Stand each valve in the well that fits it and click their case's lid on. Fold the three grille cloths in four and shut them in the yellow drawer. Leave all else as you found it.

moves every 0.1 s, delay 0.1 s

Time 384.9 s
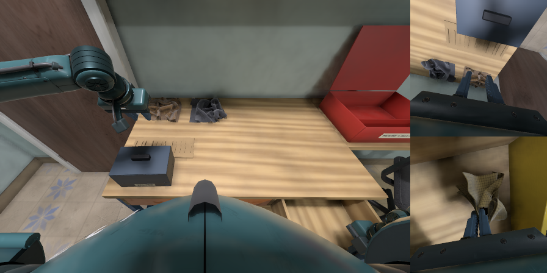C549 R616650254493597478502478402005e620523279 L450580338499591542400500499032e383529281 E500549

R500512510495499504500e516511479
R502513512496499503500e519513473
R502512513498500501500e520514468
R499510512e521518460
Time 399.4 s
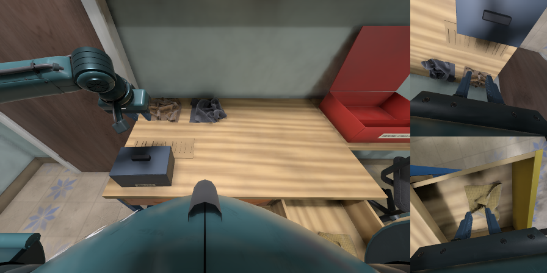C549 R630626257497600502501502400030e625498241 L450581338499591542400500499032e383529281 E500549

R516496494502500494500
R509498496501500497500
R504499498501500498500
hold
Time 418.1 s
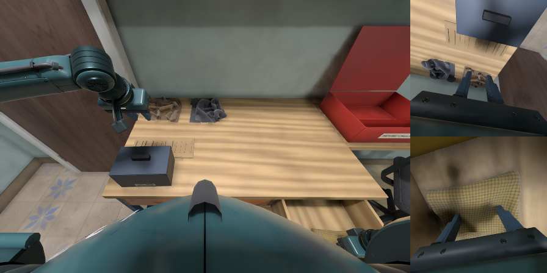C549 R621661255502600496400502499080e637537236 L450580338499591542400500499032e384529281 E500549

R493503484499498502500
R493502484499498502500
R493502486499497501500
R494503489
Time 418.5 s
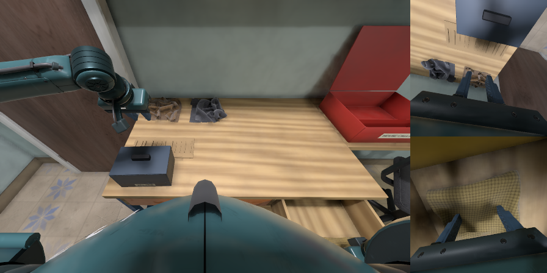C549 R618661250502600496400501495080e637536235 L450580338499591542400500499032e384529281 E500549

R496503492
hold
hold
hold
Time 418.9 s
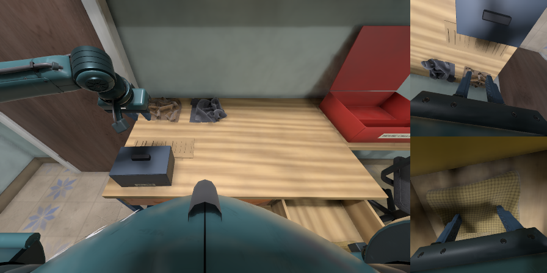C549 R617661248502600495400502494080e637536235 L450580338499591542400500499032e384529281 E500549

R499500498
R499496498
R499488498
R500478499
R503469500499499500500
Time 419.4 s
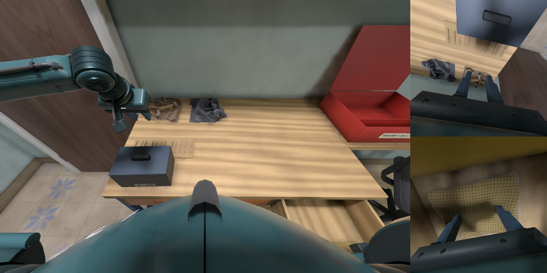C549 R617658247501600495400501494080e636530236 L450580338499591542400500499032e383529281 E500549

R505462500497499500500
R507459500496499500500
R509458499495499500500
R511458499494498500500e481453518
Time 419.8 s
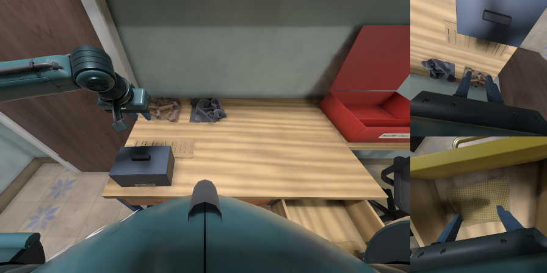C549 R619641247501600491400501492080e632511239 L450580338499591542400500499032e383529281 E500549

R511461499493498500500e478457521
R509467500494499500500e480465518
R506475500496499500500e484475510
R504485500e490485503
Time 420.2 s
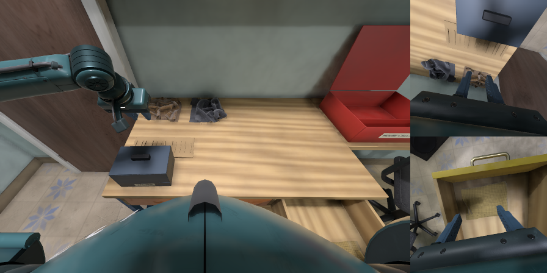C549 R622624249502598482401501490080e622495248 L449579340499591542400500498032e382528282 E500549

R502492500498500500500
hold
hold
hold
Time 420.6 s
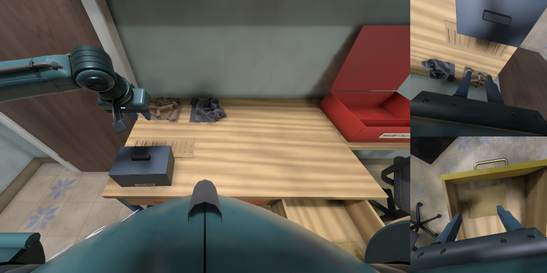C549 R624621247503598480401500490080e622494246 L450580338499591542400500499032e383529281 E500549

R500500501501500500500
R500500503503500500497 L502501501
R499499509506501501500 L504503503
R497498514510502501493 L507505505
R497497520514502500500 L509506507
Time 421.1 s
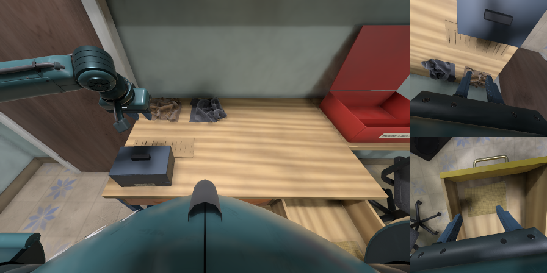C549 R624621250502599487400500491072e621493244 L451581339499591542400500498032e385529282 E500549

R496496524517502501493 L511507509500500500497
R495495527518503501500 L512508510
R494495528519503501494 L512508510500500500496
R494495528520502501500 L513508509
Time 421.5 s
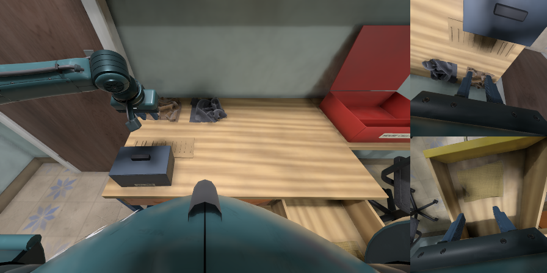C549 R622619260501599512400501495059e623493230 L456584343499591542400500499028e389530288 E500549

R495494529520502501494 L513508510
R493493532518502501500 L512509511
R491491534517502501500 L512509510
R488489538514502501500 L513508510
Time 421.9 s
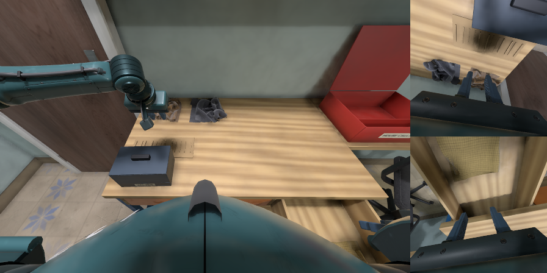C549 R619616273500592539400501498051e625504210 L461588347499591542400500499028e395532293 E500549

R485487542510501500500 L513508510500501500497
R482486546507500500500 L512508511
R480486549506500500500 L511509511
R478486550504500500500 L511509511
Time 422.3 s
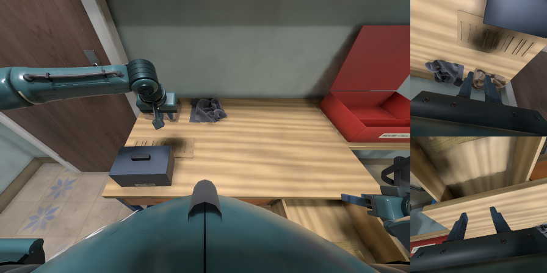C549 R612611292500586551400500499051e630516211 L467591352499591542400500499025e400534297 E500549

R476486549503500500496 L511509512500500499497
R473487547 L509509513
R470488545500500499497 L509509512e512502507
R466490542498500499500 L508510512
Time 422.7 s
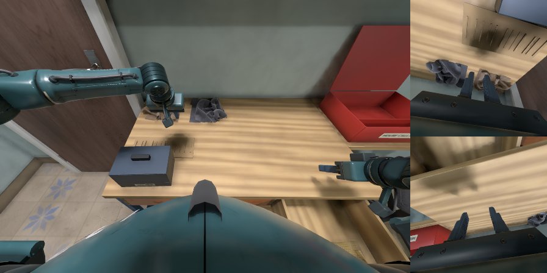C549 R601605313500584554400500500044e636530227 L471595357500591542400500499022e405536300 E500549

R463491541496500500496 L508510513501500500497
R462492540496500500500 L508510513
R462493539496499500497e488532560 L508509513500500500500
R461493539496499500500e482527560 L508510513
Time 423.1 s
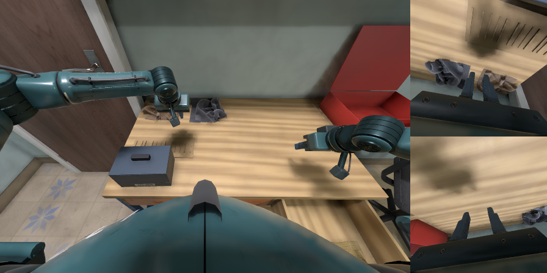C549 R585602331500587549400500500037e634546251 L475600363500591542400500499019e411538303 E500549

R461493539496500499497e476522560 L508510513500500500497
R460496538496500499500e471516558 L508510513
R460500538497500500500e467513553 L509509512
R460505538498500500500 L508510512
